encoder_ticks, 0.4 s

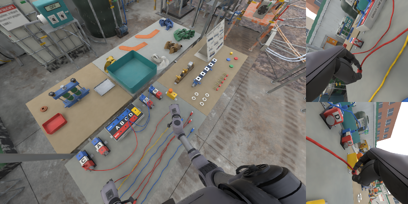R joints -9 3 74 -87 -24 63, 471 -344 66, 32 -59 -74, 94 8 34, 2, tips 13 34 124, 21 58 126, 5 43 67, -12 41 58, -27 38 54. L joints -55 0 104 -86 -21 77, 158 297 61, 12 37 -92, -98 -10 -17, 3, tips 13 -34 124, 22 -60 125, 5 -44 67, -12 -41 58, -27 -38 54. Torso joints 606. Base. Head -24 64. Camera 217 -25 899, 41 -18 -90, -40 -92 0
1942,2087,2892,1059,1774,2760,2,13,34,124,21,58,126,5,43,67,-12,41,58,-27,38,54,1422,2048,3230,1067,1808,2926,3,13,-34,124,22,-60,125,5,-44,67,-12,-41,58,-27,-38,54,606,0,0,2048,1778,2771

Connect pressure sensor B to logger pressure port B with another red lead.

1990,2027,2967,1289,1709,2669,0,15,43,122,20,50,123,5,44,63,-12,42,56,-27,39,52,1426,1981,3342,1541,1846,2465,0,16,-49,119,21,-45,119,5,-45,63,-12,-42,56,-27,-39,52,606,0,0,2048,1778,2771
